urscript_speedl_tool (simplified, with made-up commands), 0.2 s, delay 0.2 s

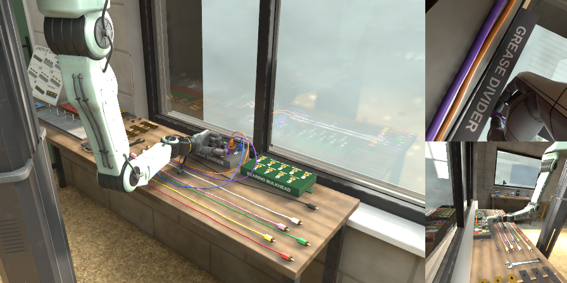R 61 690 1351, 98 22 -2, 2 0 100, 3, tips 21 40 129, 24 69 132, 8 55 76, -14 51 67. Base. Camera 742, 0 44 90, 100 0 0

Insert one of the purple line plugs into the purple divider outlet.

speedl(in_tool([0.000, 0.000, 0.000, 0.00, 0.00, 0.00]), a=5)
rq_move(224)
set_thumb([0.001, 0.009, 0.000])
set_index([-0.003, -0.001, -0.001])
set_middle([0.000, -0.007, 0.025])
set_ring([0.000, 0.000, 0.005])
set_base([0.000, 0.000, 0.00])
